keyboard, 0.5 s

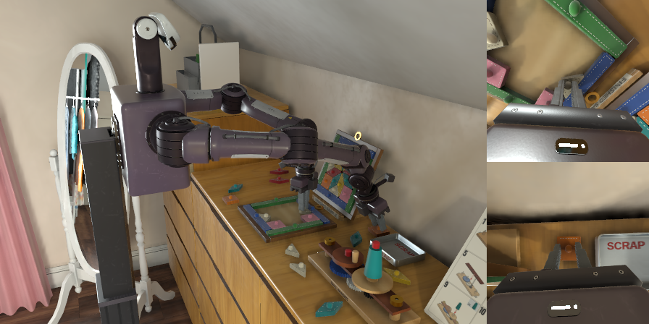R 434 698 1259, 39 90 18, 40 0 -92, 28. L 204 694 1396, 0 100 -1, 64 1 77, 14. Base. Camera 1759, -1 35 94, 100 2 0

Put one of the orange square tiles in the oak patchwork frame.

R> x28 L> z15
